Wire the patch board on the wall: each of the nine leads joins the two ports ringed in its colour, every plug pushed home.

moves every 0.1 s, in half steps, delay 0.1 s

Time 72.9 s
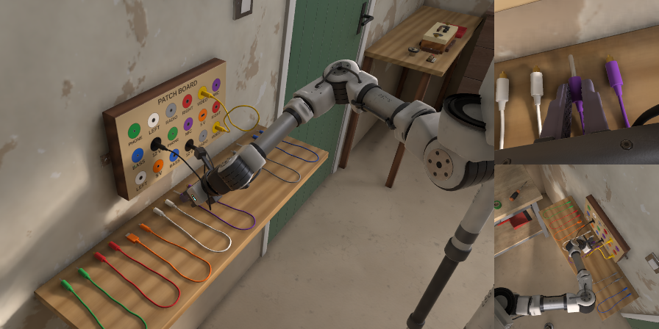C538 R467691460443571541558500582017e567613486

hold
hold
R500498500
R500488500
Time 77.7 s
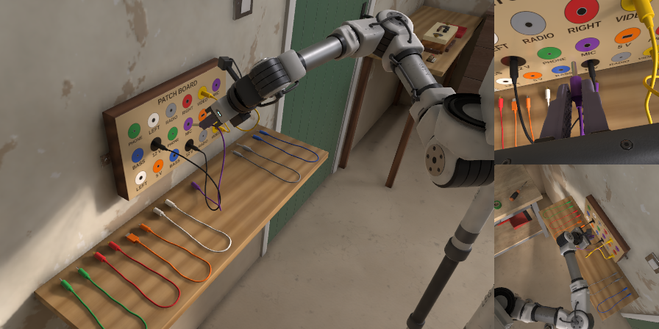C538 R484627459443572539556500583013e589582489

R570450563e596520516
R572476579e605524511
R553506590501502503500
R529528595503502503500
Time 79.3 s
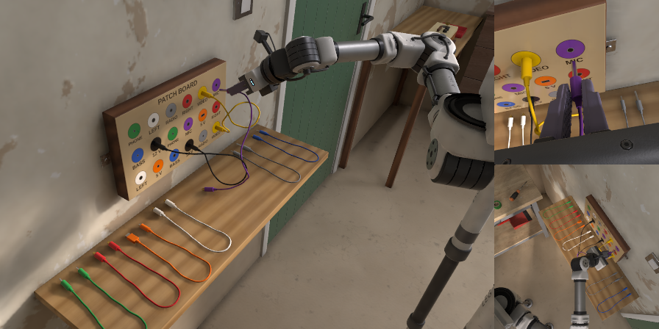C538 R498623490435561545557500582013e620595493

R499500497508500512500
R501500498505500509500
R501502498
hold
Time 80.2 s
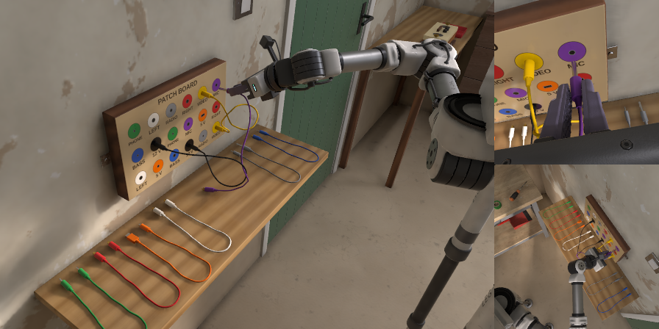C538 R498623490430553548557501582013e623599494

R492500507
R490500507
R490500507
R490500507
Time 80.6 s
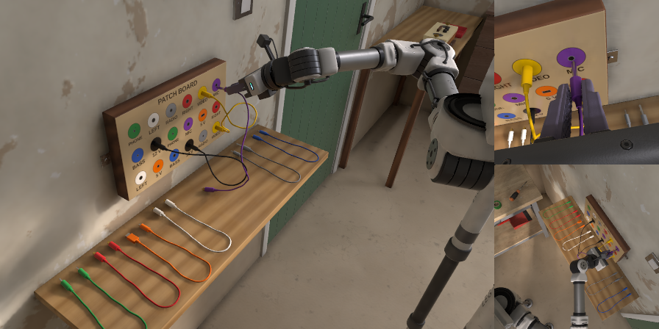C538 R496623491430553548557501582013e622599494

R487498509502500501500
R483500512
R480500515
R476500518
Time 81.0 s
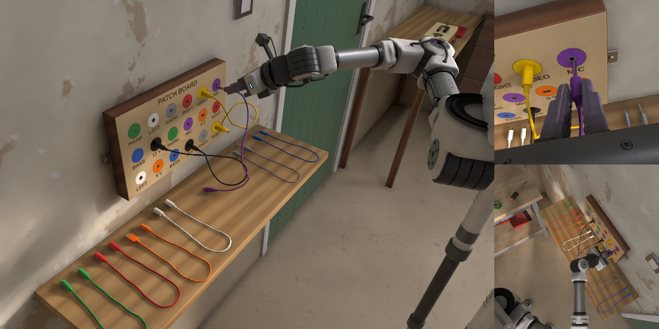C538 R496623491431554548557500582013e621598494

R473502521
R497506503500500500500
R499508502502500501500
hold
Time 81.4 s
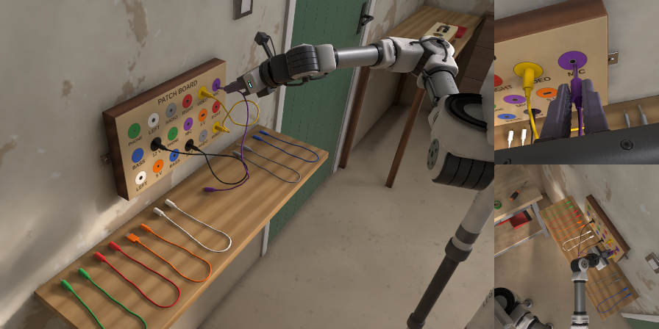C538 R495623492431555548557500582013e620597494

hold
hold
hold
R501500503501500503500
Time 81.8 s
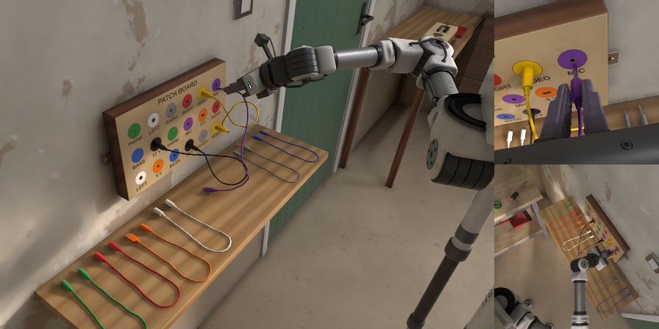C538 R495623491431554548557500582013e620598494

R504500502
R505500498
R504500495
R503500497502500505500
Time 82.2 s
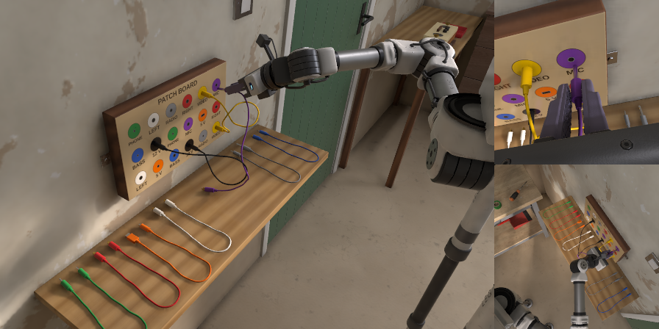C538 R496623491430553549557500582013e622598494

R503500499507500510500
R503500499511500514500
R503498497512500517500
R503498497513500519500
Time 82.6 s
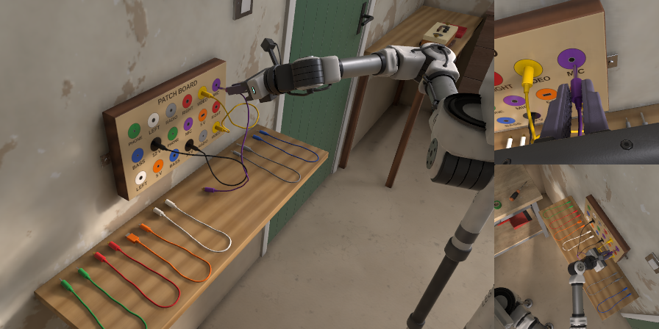C538 R497623491426544551557500582013e623602494

R502498496513500519500
R503500495509498515500
R503500497505500509500
R503500497503500503500
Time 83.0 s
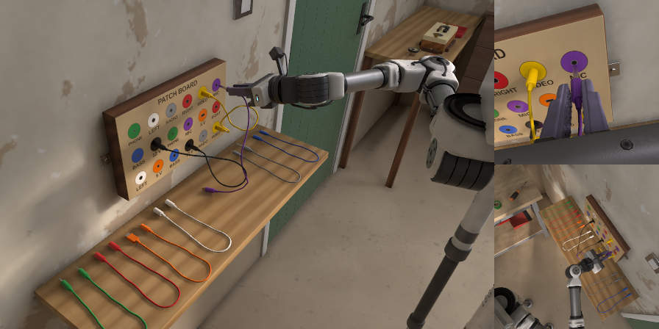C538 R497622490422531554557501582013e626610494

hold
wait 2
R499500502
R496504505
R493504506
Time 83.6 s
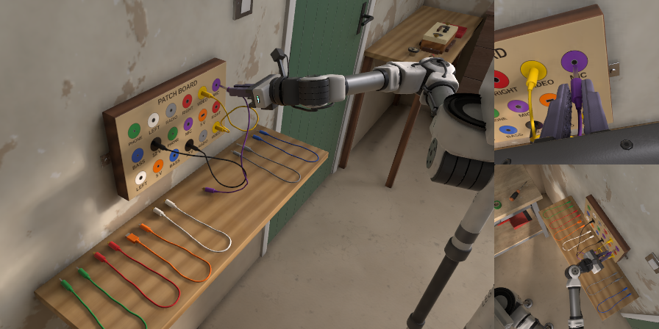C538 R498622490421530554557501582013e627611494

R492502507
R490502507
R490500507
R490500507
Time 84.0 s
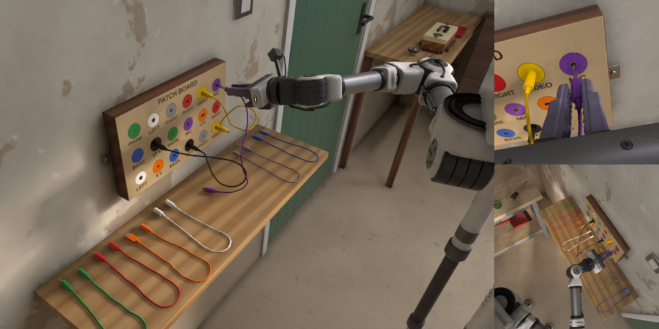C538 R496623492421530554557501582013e625611494

R492500507
R491502509
R490502508
R490502508
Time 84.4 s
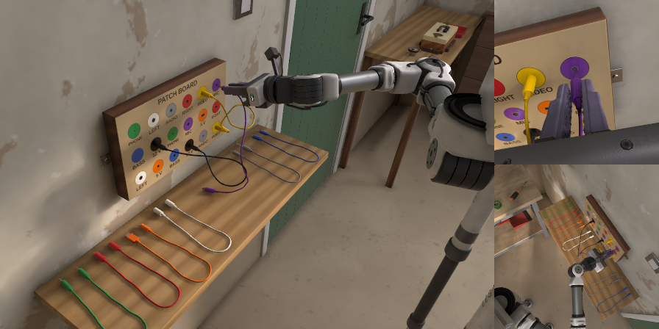C538 R494623493421529554557501582013e624611494

R502502501
hold
hold
R503502499
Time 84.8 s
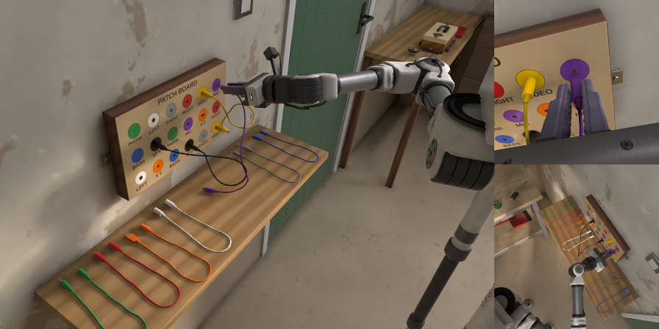C538 R493623493421529554557501582013e624611494

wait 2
R502502501
R498502504
R493502506
R490502508
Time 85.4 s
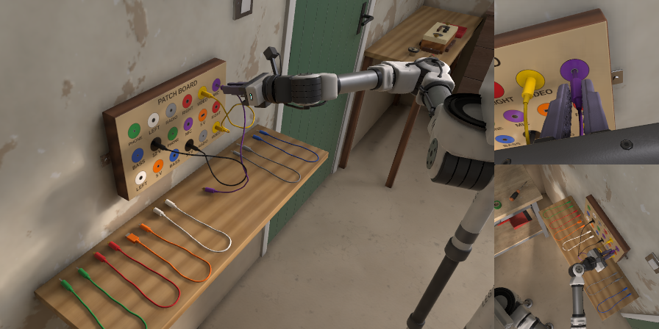C538 R493623493421529554557501582013e624611494

R486504511
R485504513
R485504513
R482504516
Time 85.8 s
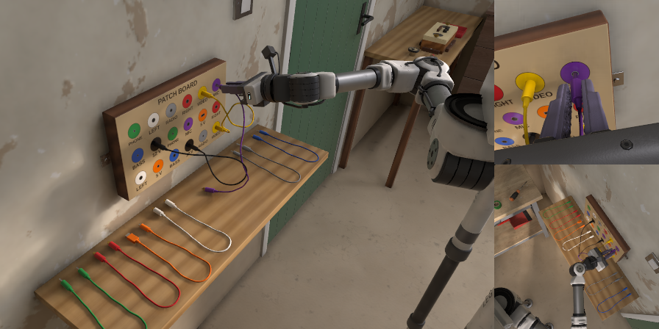C538 R492623494421530554557501582013e623611494

R482504516
R481506518
R479506517
R478506519
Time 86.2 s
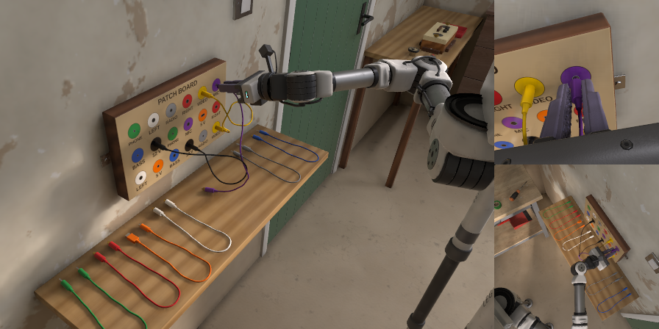C538 R491622495421530554557501582013e621610495

R478506519
R480506519
R477506520
R474506523
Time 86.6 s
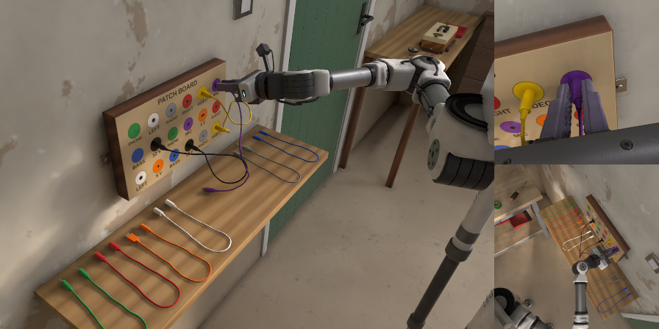C538 R489622496421530554557501582013e620610495

R497506503
hold
R497506503500500500500
R496506505
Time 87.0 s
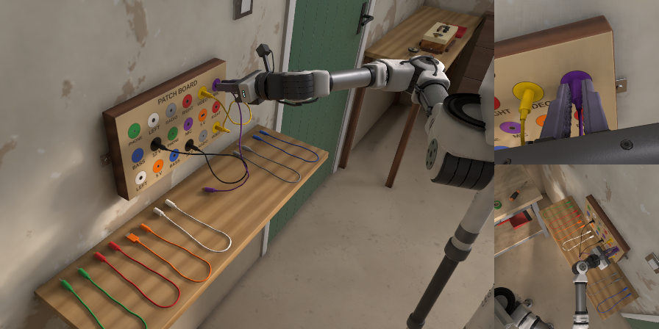C538 R489622496421530554557501582013e620610495

hold
hold
R499502502
hold
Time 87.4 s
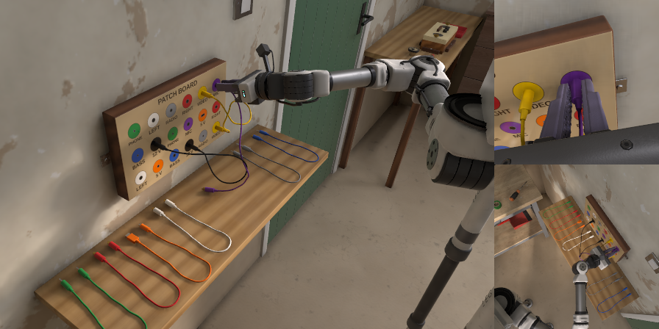C538 R489622496421530554557501582013e620610495

hold
hold
R500500500500500500500
hold
hold
hold
R500500500500500500516
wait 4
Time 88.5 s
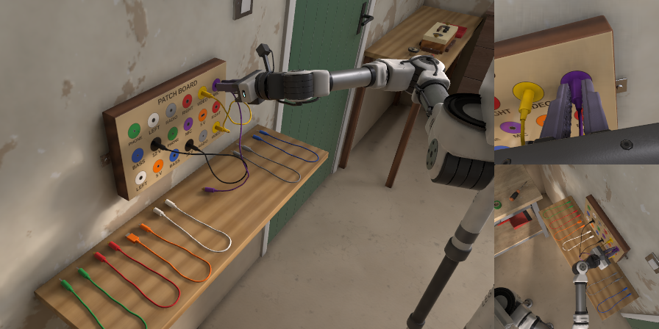C538 R489622496421530554557501582013e620610495

hold
R503498499
R516490490
R533484480
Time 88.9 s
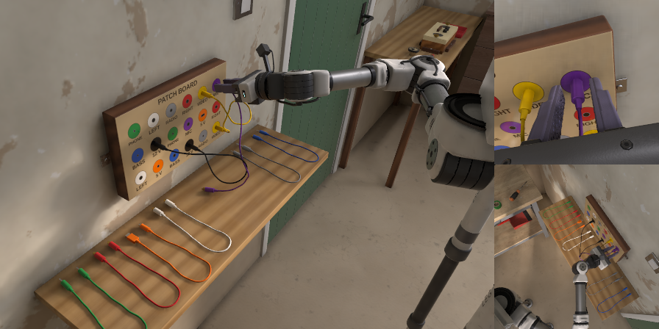C538 R489622496421530554557501582029e620610495

R547486469495500491500
R555494461489500482500
R556502460485500475500
R556508460481502474500
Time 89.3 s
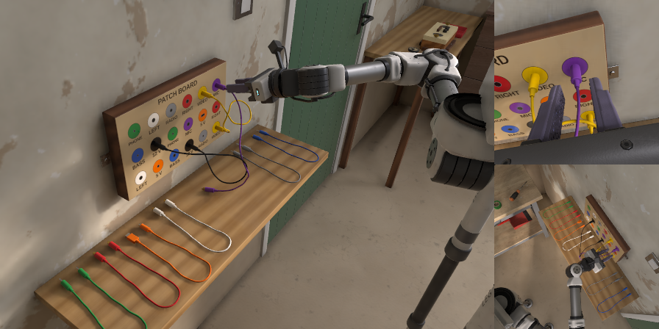C538 R499620490423537553557500582029e627603493

R558508460479502473500e524456487
R559506459480500471500e526464488
R559508459480500471500e522464486
R557512462481500474500
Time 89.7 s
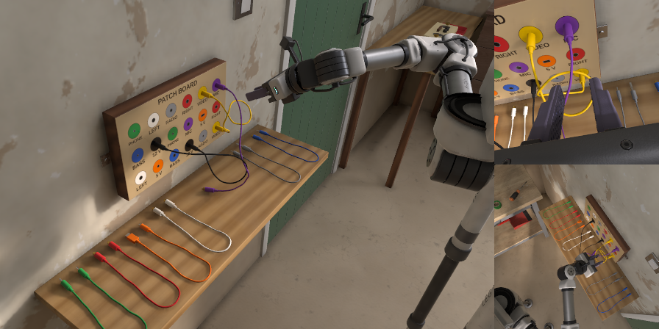C538 R512621481433558546557500582029e633593490

R547512469484500477500
R536510475488500483500
R520508485493500490500
hold
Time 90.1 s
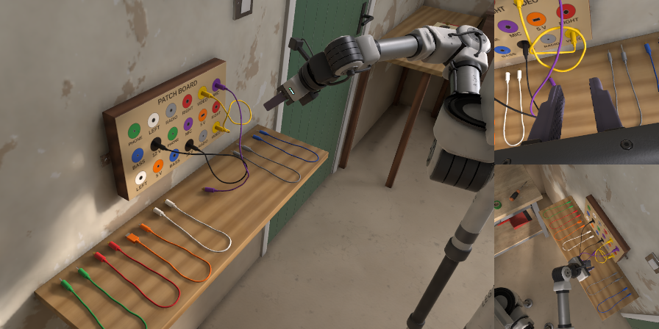C538 R522624473444574539557500582029e637588488

hold
hold
hold
R501524503500492500506
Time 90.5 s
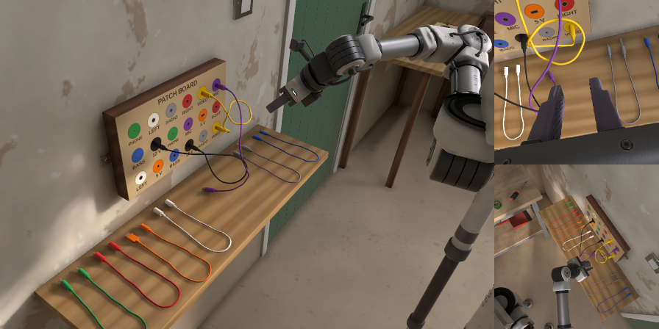C538 R523624473445575538557500582029e637588488

R504552506501482503500
R504578506501472503500
R500592504501466503500
R494596504501464503500
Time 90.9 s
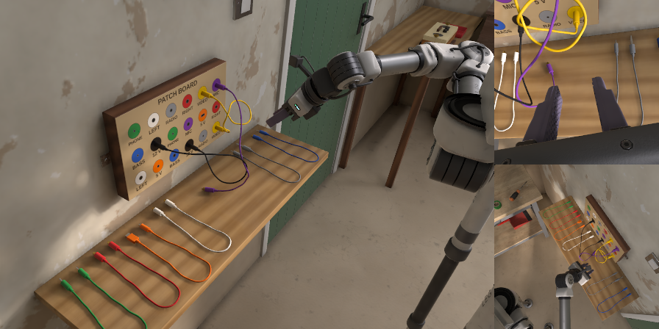C538 R523637474439574529543500590035e643597488

R488596501501464503500
R480594500500464504500
R473590496500462504500e501556498
R465582495501462503500e481540507
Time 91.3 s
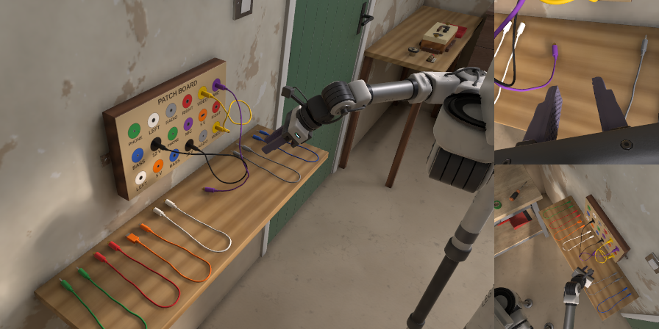C538 R520658474431572512517500599035e648613486

R459576492499466502500e466532513
R449572492499474502500e447526520
R440566492500482500500e432500528
R442548493e428478528
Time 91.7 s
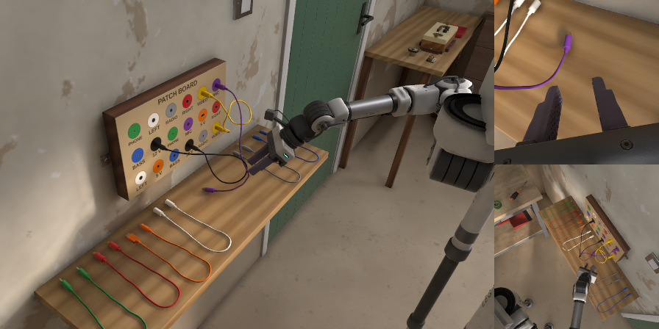C538 R509675473429571495494501600035e641621489

R452530494502498501500e440476521
R473514496
hold
hold
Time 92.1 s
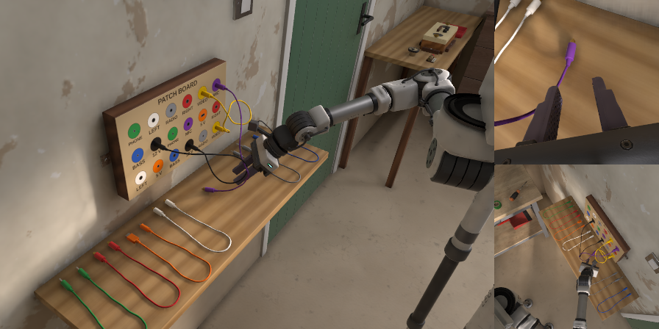C538 R501681472429571494491500600035e628618493

hold
R484502497500496496503
R466508493500492491500
R453514492501488487500
R451516493502486486500
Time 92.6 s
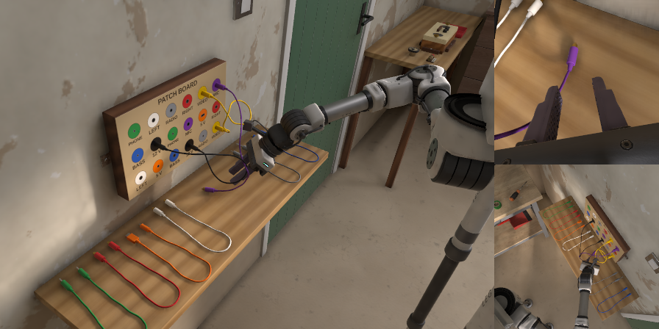C538 R497681471432573492488500599035e623615494

R455514497503488488500
R465512499502490492500
R480508500
hold
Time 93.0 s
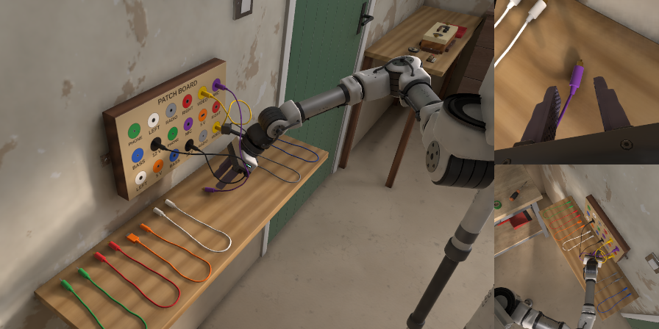C538 R488684470440579487479500598038e608611496

hold
hold
R488514497501500498500
R477528494
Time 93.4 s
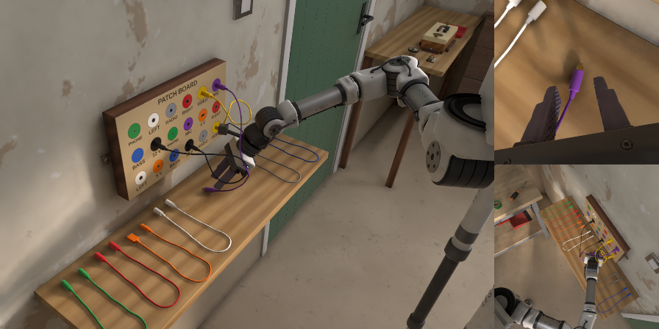C538 R487685470440579486479500598038e607611496

R479532493
R488524497502500501500
R495512497
R498504499
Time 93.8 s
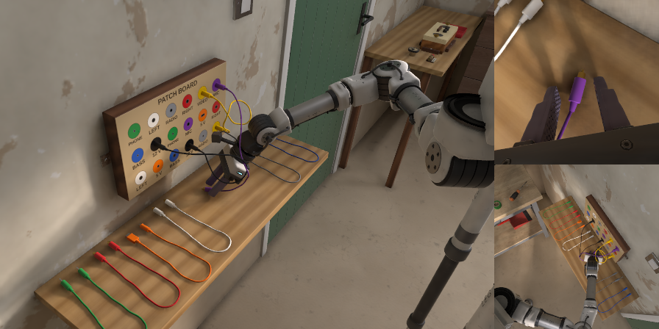C538 R483691468441579487478500598038e601615495

hold
hold
R500502500500500500462
hold
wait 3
